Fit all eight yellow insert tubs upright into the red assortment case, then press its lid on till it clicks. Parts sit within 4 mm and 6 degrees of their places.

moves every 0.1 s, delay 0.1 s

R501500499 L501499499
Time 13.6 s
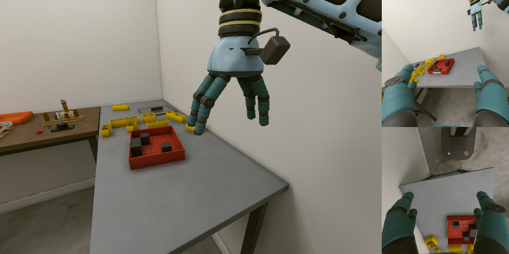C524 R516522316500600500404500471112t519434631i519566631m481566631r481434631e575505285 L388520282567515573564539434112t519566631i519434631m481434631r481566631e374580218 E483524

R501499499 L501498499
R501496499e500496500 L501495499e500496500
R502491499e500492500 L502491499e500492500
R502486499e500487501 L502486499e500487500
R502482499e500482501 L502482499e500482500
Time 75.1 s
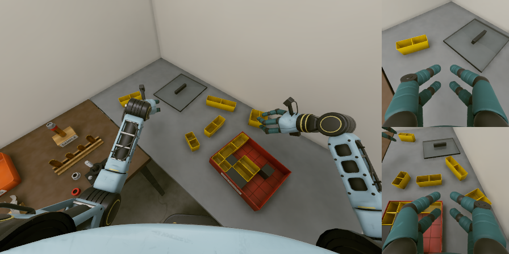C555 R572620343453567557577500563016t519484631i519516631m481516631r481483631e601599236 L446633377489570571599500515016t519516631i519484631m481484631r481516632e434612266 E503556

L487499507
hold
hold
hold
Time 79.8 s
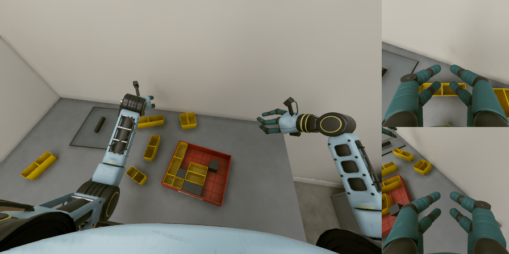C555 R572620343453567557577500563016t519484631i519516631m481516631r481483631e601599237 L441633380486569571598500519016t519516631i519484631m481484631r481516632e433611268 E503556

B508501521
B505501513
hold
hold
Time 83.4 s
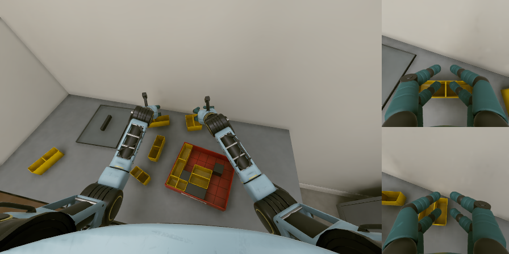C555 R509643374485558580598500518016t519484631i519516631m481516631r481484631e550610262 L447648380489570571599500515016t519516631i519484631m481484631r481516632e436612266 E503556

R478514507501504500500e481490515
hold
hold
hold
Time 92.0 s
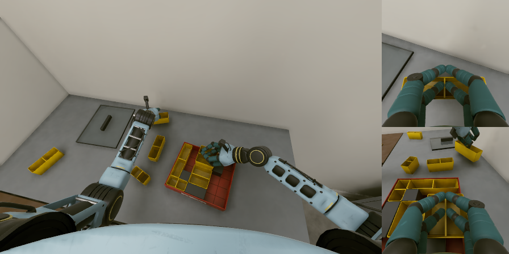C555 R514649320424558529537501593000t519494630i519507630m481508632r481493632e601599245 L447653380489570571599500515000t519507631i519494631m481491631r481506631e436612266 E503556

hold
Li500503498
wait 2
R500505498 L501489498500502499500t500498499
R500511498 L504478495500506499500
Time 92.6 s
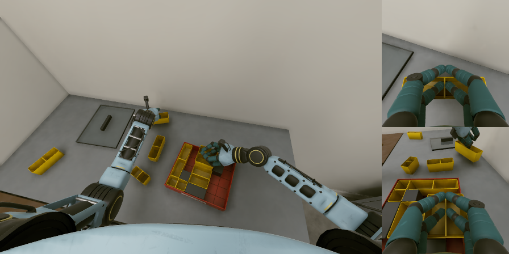C555 R514649320424557529537501593000t519494630i519507630m481508632r481493632e601599245 L447653380489570571599500515000t519507631i519493630m481491631r481506631e436612266 E503556

R501517498 L512469487500511500500
R501520498 L521468477500517500500
R501518498 L529473469500521500500
R501515498 L534481464499523500500e479504479
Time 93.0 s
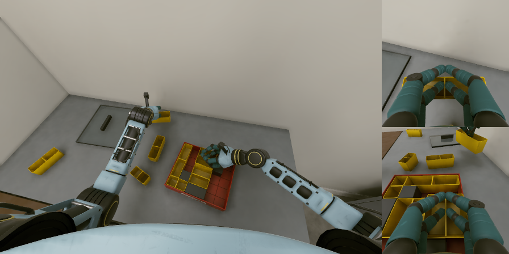C555 R514655320423557529537502593000t519494630i519507630m481508632r481493632e599600244 L453643375501570572600500499000t519506630i519493630m481491631r481506631e431613262 E503556

R501511499t500499500i500500499m500497498r500503498 L537488462499524500500
R500507499t500494500i500505500m500503499r500496499 L538494462499525500500
Rt500491501i500508501m500507500r500492500 L537497462499525500500
R500499499t500492501i500508501m500508500r500491500 L536499463499525500500
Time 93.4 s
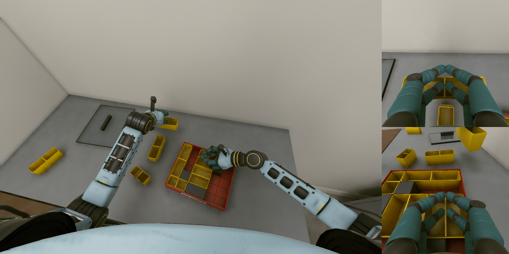C555 R514658320424557529537502593005t519489630i519510630m481510631r481490631e598601244 L465640363519570568596501473000t519506630i519493630m481491631r481506631e425614255 E503556

R500488499 L535500464499525500500
R503477500m500503500r500497500 L535500464499525499500
R515468505500501499500t500499500 L535500465500525499500
R529466511500502498500 L534500465500525500500e482495498
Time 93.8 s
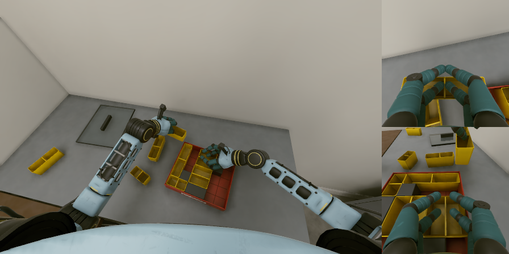C555 R516653320424558530537501593015t519484631i519516631m481516631r481484631e601599244 L477640351537571560585500448000t519506630i519493630m481491631r481506631e420613252 E503556

R544472517499503497500 L534500465500525500500
R555480521499503497500 L533500466499525500500
R560487524499503497500 L533499466499525500500
R562489525499504497500 L532500466499525500500
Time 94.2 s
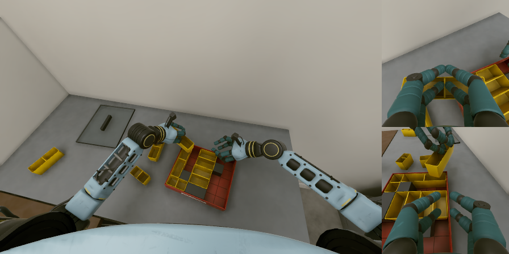C555 R532645327427561531540501592016t519484631i519516631m481516631r481484631e608592244 L488640340551571548568501426000t519506630i519493630m481491631r481506631e415612252 E503556

R562485524499504496500 L532500466499525500500
R560479523499504496500 L532500466499525500500
R558473522499504496500 L533500465500525500500
R554470521499503497500 L533500465500525500500
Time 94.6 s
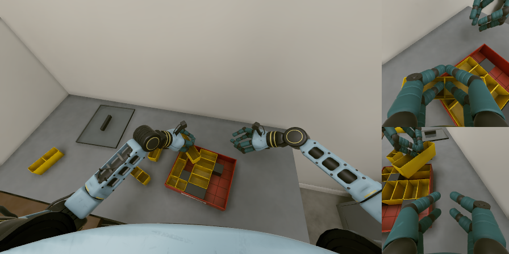C555 R552640334431564534544501590016t519484631i519516631m481516631r481484631e612586245 L499640329562572532545500411000t519506630i519493630m481491631r481506631e414611254 E503556

R549470519499503497500e511480507 L533500465500525500500
R542473517499503497500 L533500465500524500500
R534478514 L533501464499524500500
R526484510 L534501463499524500500
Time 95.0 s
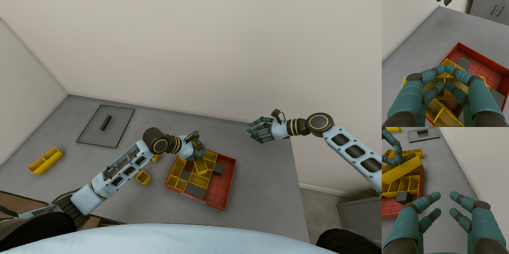C555 R567631341434566535547500588016t519484631i519516631m481516631r481484631e615580247 L510641317568572514519501402000t519506630i519493630m481491631r481506631e416611258 E503556

R516490505 L534501463500525501500
L535501462500525501500
R502498500 L536501461500525501500
L536502461500524500500
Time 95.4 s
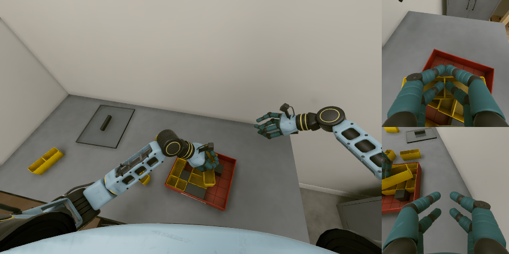C555 R572628342434567535547500588016t519484631i519516631m481516631r481484631e616579247 L522641304568573495491501400000t519506630i519493630m481491631r481506631e422611263 E503556

L534503462500522500500
L531504465500519500500
L526504471500515500500
L520504477500512500500
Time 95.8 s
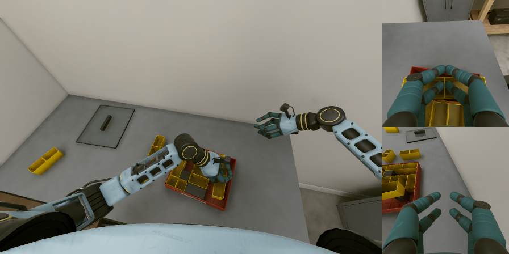C555 R571629342434567535548500588016t519484631i519516631m481516631r481484631e615579247 L532643293565573480469501405000t519506630i519493630m481491631r481506631e430611266 E503556

L512503485
hold
hold
hold
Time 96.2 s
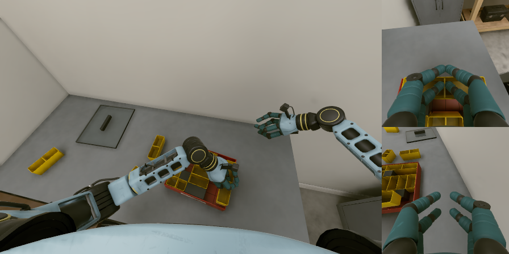C555 R571629342434567535548500588016t519484631i519516631m481516631r481484631e615579247 L535644289563573475463500407000t519506630i519493630m481491631r481506631e433612266 E503556

hold
hold
hold
R499499499 L498499499
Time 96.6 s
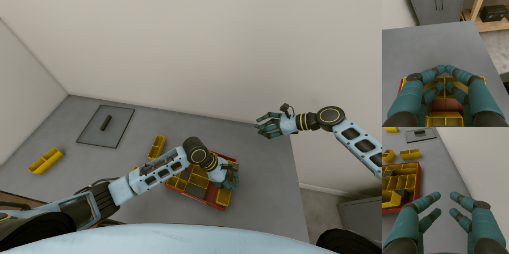C555 R571629342434567535547500588016t519484631i519516631m481516631r481484631e615579247 L536644289564573475463500407000t519506630i519493630m481491631r481506631e433612266 E503556

hold
hold
hold
hold
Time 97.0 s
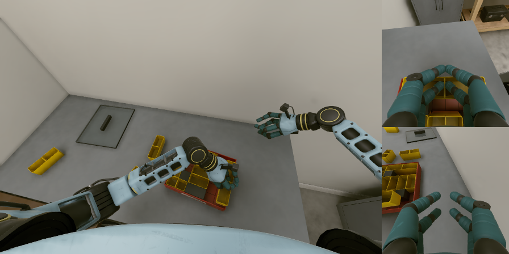C555 R571629342434567535547500588016t519484631i519516631m481516631r481484631e616579248 L535644289564573475463500407000t519506630i519493630m481491631r481506631e433612266 E503556

hold
hold
L498502499499501500500
L498504499
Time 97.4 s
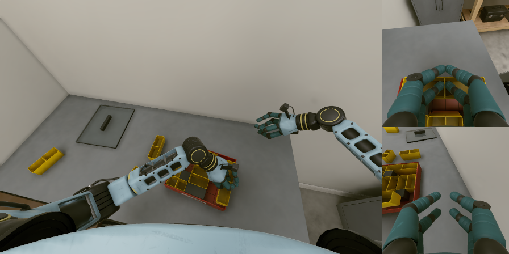C555 R571629342434567535547500588016t519484631i519516631m481516631r481484631e615579248 L535644289563573475463500407000t519506630i519493630m481491631r481506631e433612266 E503556

L499505499499502500500
L499506499
L499508499
L499510499500500500500
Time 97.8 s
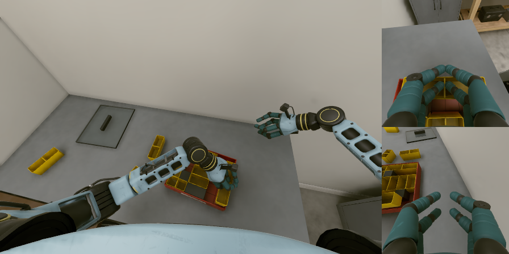C555 R571629342434567535547500588016t519484631i519516631m481516631r481484631e615579247 L535646289563573473462499408000t519506630i519493630m481491631r481506631e433611266 E503556

L499510499
L499509499
L499506499
hold
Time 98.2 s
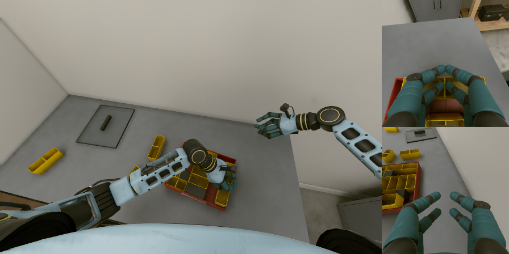C555 R571629342434567535547500588016t519484631i519516631m481516631r481484631e615579248 L535649289563573473462499408000t519506630i519493630m481491631r481506631e434612266 E503556

hold
hold
hold
L498505499
R498499499 L498511499
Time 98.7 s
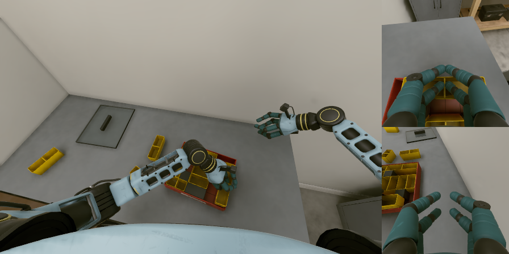C555 R571629342434567535547500588016t519484631i519516631m481516631r481484631e615579248 L535650289563573473462499408000t519506630i519493630m481491631r481506631e434612266 E503556

R491499499 L498517498
R483500498 L499520498
R475500498500499499500 L499519498
R469500497 L498515498
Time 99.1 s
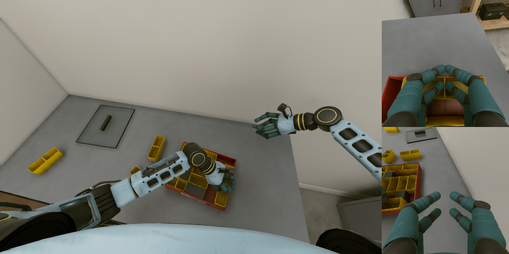C555 R567629342434567535547500588016t519484631i519516631m481516631r481484631e615580248 L535656289563573473462499408000t519506630i519493630m481491631r481506631e434612265 E503556

R463501497500498499500 L499510498t500501500i500500499m500502499r500498499
R459501497500498500500 L499507499t500506500i500495500m500497499r500505499
R456502497500497500500 L499503499t500509501i500491501m500494500r500509500
R454502497 L499498499m500493500r500509500
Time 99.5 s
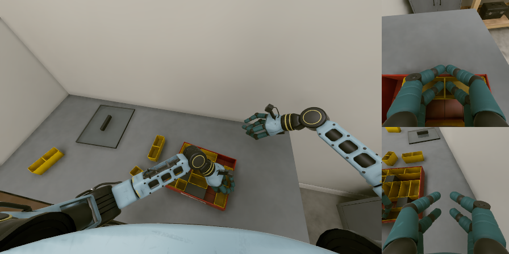C555 R555630342434567533545500589016t519484631i519516631m481516631r481484631e613582250 L535659288563573473462499408005t519511631i519490630m481489630r481510631e434612264 E503556

R453503497500497500500 L498487499500499500500
R453503496500497500500 L494475500500498500500t500502500m500497500
R453503497 L481468502500492500500m500499500
R452504496500497499500 L464466505500486500500
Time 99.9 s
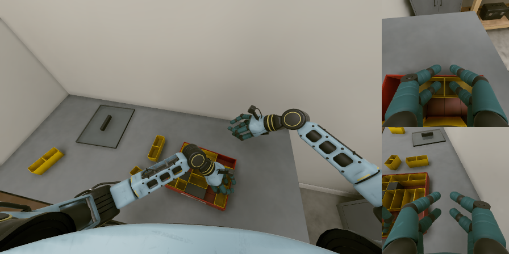C555 R540631341433567531543500591016t519484631i519516631m481516631r481484631e608587254 L533653289564573475465499406015t519516631i519484631m481484631r481516631e432612264 E503556

R452504496500497499500 L447473507500480500500
R452504496500497499500 L437482508500477499500
R452504497500497500500 L432491509500476499500
R453505497500497500500 L432496509500475499500
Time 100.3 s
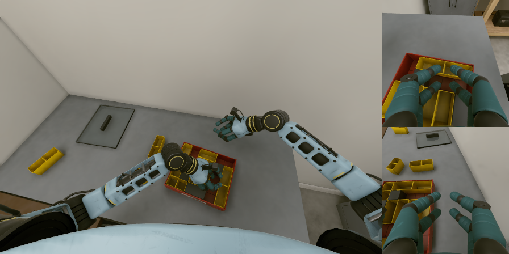C555 R525633340433568529539500592016t519484631i519516631m481516631r481484631e602592259 L516646292568573491488499401015t519516631i519484631m481484631r481516631e414611255 E503556

R453506497500497500500 L433499509500475500500
R454506497e476511517 L435500509500475500500
R454507496500497500500 L437500508500475500500
R454507496500497499500 L438500508500475500500
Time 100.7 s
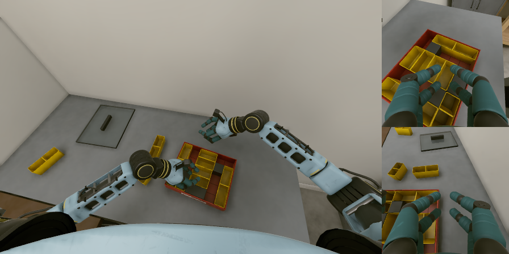C555 R510635340432568526537500593016t519484631i519516631m481516631r481484631e595596265 L495645296568572510516499401015t519516631i519484631m481484631r481516631e397603242 E503556

R454508496500497499500 L439500508500475500500
R454508497501497499500 L440501508501475500500
R454508497501497500500 L441501508501475500500
R455508496500497500500 L442500508501475500500
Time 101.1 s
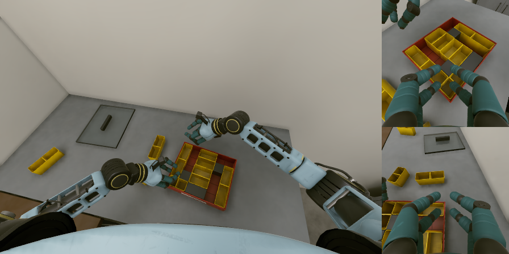C555 R495638339431569524533500594016t519484631i519516631m481516631r481484631e585599270 L475645300563572529543499410015t519516631i519484631m481484631r481516631e386591232 E503556

R455509496500497500500 L443500508501475500500
R456509497 L443500508501474500500
R455510497500498500500 L443501507501474500500
R456510497500498500500 L443501507501474501500
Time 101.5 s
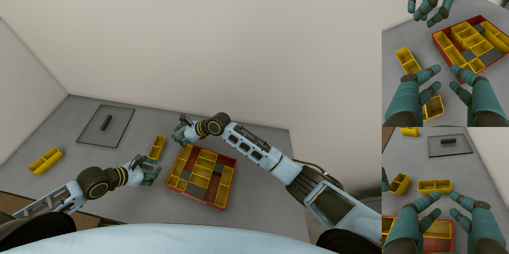C555 R480641339431569522530500595016t519484631i519516631m481516631r481484631e574602274 L457645303553571546566498425015t519516631i519484631m481484631r481516631e382581221 E503556

R456510496500497499500 L443501507501474501500
R458510496 L443501507500474501500
R461509496501498499500 L443501507500474501500
R465509497501498500500 L443501507501474501500
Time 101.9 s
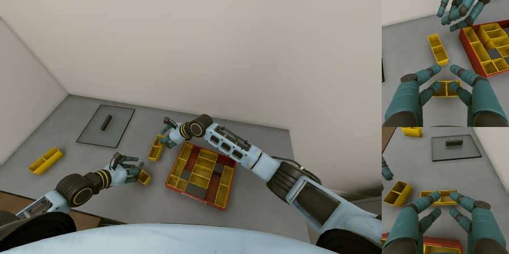C555 R466645338431570519527500596016t519484631i519516631m481516631r481484631e561602277 L438645306539571559584498446015t519516631i519484631m481484631r481516631e386578210 E503556

R470507498 L443500507501473501500
R474506498500499500500 L444500506501473501500e525509476
R478505497500499500500 L444501506500474501500e525512481
R482504498 L443501506500474501500e525515486
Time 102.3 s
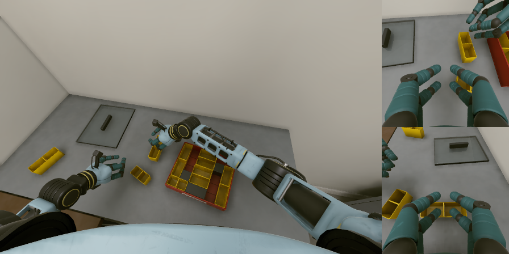C555 R456647338431570518526500597016t519484631i519516631m481516631r481484631e553601279 L420645310520571567596499473015t519516631i519484631m481484631r481516631e393580202 E503556

R489503498 L443501507501474501500e526519490
L443501506501474501500
L443500506501474501500
L443500506500473500500
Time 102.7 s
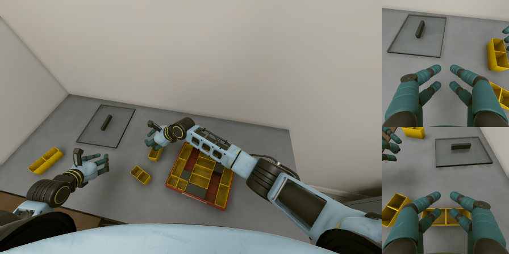C555 R453648337431570518525500597016t519484631i519516631m481516631r481484631e550600279 L401646312500571571600499500015t519516631i519484631m481484631r481516631e401586200 E503556

R501499499 L442501506500473500500
L441501506500473501500
L440502506500474501500e515526519
L439501506500474501500e511525524
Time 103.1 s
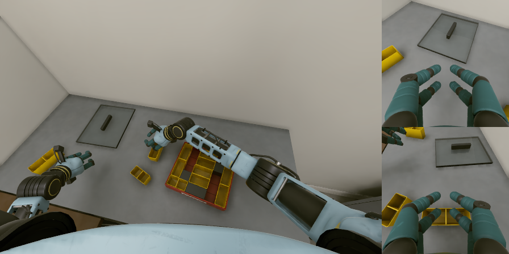C555 R453648337431570518525500597016t519484631i519516631m481516631r481484631e550600279 L381646315480571568596499529015t519516631i519484631m481484631r481516631e407595204 E503556

L438501506500474501500e507524528
L438501507500474501500e505524533
L437501507501474501500e502522537
L435501507501473501500e498519542
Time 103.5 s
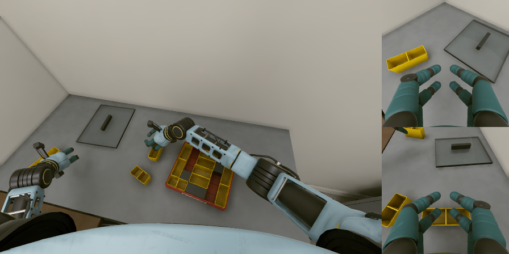C555 R453648337431570518525500597016t519484631i519516631m481516631r481484631e550600279 L360647318462570560584499554015t519516631i519484631m481484631r481516631e408602213 E503556

L433502507500474501500
L433502507500474501500
L438502507500477501500
L444502506500479501500e488503545
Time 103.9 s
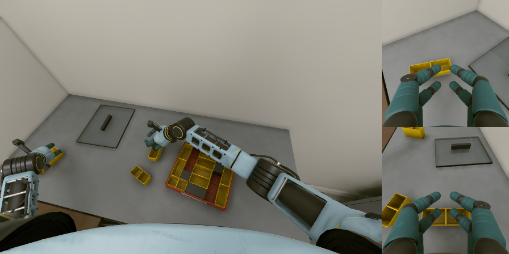C555 R453648337431570518525500597016t519484631i519516631m481516631r481484631e550600278 L339647321446570547566499575015t519516631i519484631m481484631r481516631e406606228 E503556

L455502504500484501500
L466502503500488501500
L479501501500492500500
hold
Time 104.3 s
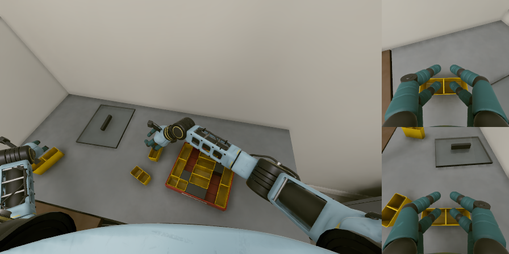C555 R453648337431570518525500597016t519484631i519516631m481516631r481484631e550600278 L326648322440570539554499584015t519516631i519484631m481484631r481516631e403606238 E503556

hold
hold
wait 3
L502499499
R502500499
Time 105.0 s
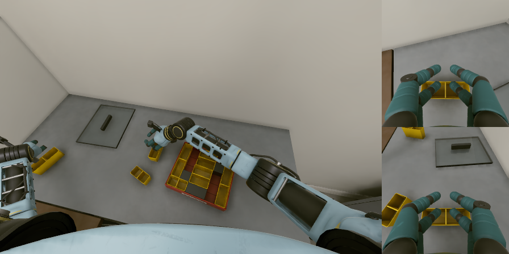C555 R453648337431570518525500597016t519484631i519516631m481516631r481484631e550600278 L325648322439570538552499585015t519516631i519484631m481484631r481516631e403606239 E503556

hold
hold
R501499499
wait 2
R501506499
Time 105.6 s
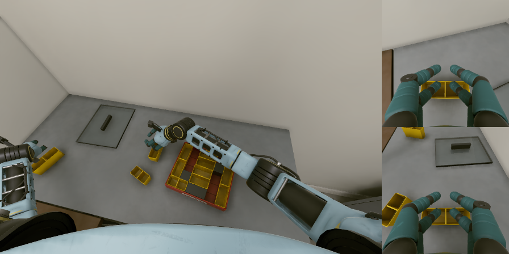C555 R453648337431570518525500597016t519484631i519516631m481516631r481484631e550600278 L325648322439570538552499585015t519516631i519484631m481484631r481516631e403606239 E503556

R501514499
R502521499
R502524499t500505500i500495500m500494500r500506500
R502522499
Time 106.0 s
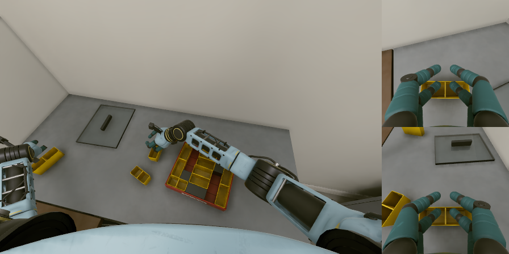C555 R453654337431570518525500597014t519485631i519515631m481515631r481485631e548601277 L325648322439570538552499585015t519516631i519484631m481484631r481516631e403606239 E503556

R501518499t500505500i500495500m500494500
R501512499t500505500i500495500m500494500r500506500
R501507499t500505500i500495500m500494500r500506500
Rt500505500i500495500m500494500r500506500
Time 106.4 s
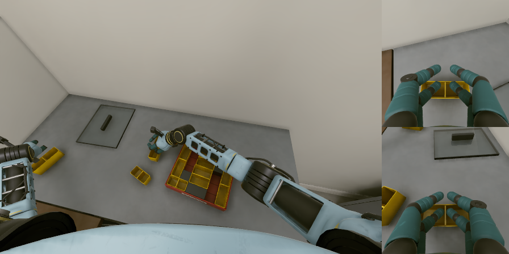C555 R454659337431570518525500597002t519491631i519509631m481508632r481491632e546601277 L325648322439570538552499585015t519516631i519484631m481484631r481516631e403606239 E503556

Rt500504500i500495500m500499500r500501500
R501496499t500504498i500494497m500492496r500508496e502497503
R501491499t500510494i500485491m500482490r500518490
R501484499t500504497i500493496m500490495r500510495 L501499499
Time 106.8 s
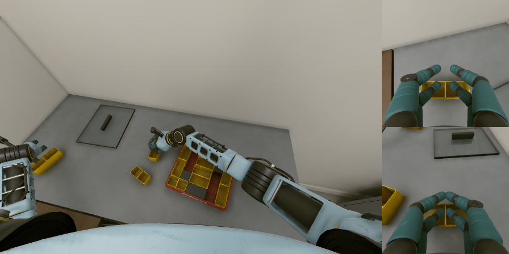C555 R454659337431570518525500597000t519495631i519506631m481507631r481493631e547601277 L325649322439570538552499585015t519516631i519484631m481484631r481516631e403606239 E503556

R501480499t500501499i500497498m500495497r500505497
R501483498i500498499r500505498
Rt500501500i500498499
Rm500494498
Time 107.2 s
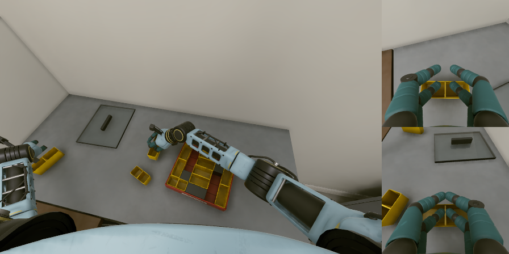C555 R453653337431570518525500597000t519494630i519507630m481508631r481492631e549600278 L325649322439570538552499585015t519516631i519484631m481484631r481516631e403606239 E503556

R501498499t500501499
hold
hold
R504488498
R509476496500501500500t500502500i500497499
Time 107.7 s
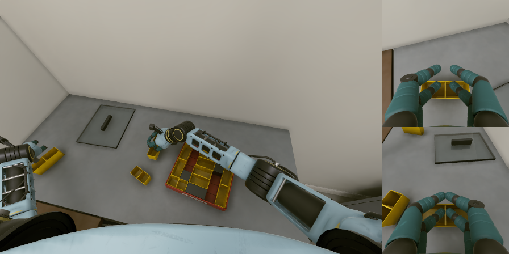C555 R454653337431570518525500597000t519493630i519507630m481508631r481492631e550600278 L325649322439570538552499585015t519516631i519484631m481484631r481516631e403606239 E503556

R522467492500502500500
R537466486500503499500
R552474480500504499500t500502499
R561482477500505499500e561506480
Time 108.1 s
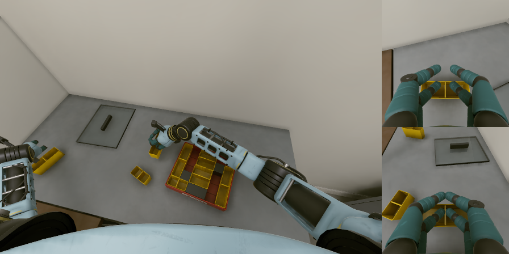C555 R461644335432570520528500596000t519494631i519507630m481507631r481492631e562603276 L325649322439570538552499585015t519516631i519484631m481484631r481516631e403606239 E503556

R566492475499505499500
R566497474499505499500
R561502476499504499500
R554505479499504499500
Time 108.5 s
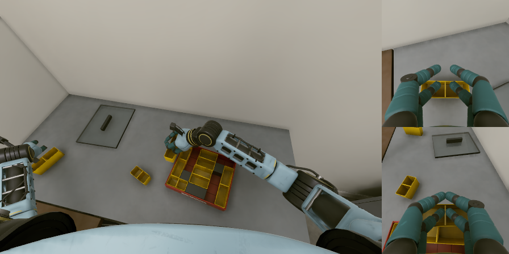C555 R481640327434571524534500594000t519494630i519507631m481507631r481492631e581603267 L325648322439570538552499585015t519516631i519484631m481484631r481516631e403606239 E503556

R543508483
R533509487
R520508492500501499500
hold
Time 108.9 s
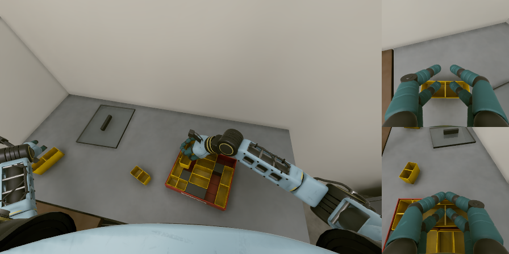C555 R495643322435571525536500593000t519494630i519507631m481507631r481492631e591602260 L325648322439570538552499585015t519516631i519484631m481484631r481516631e403606239 E503556

hold
R502500499500500500500
hold
hold
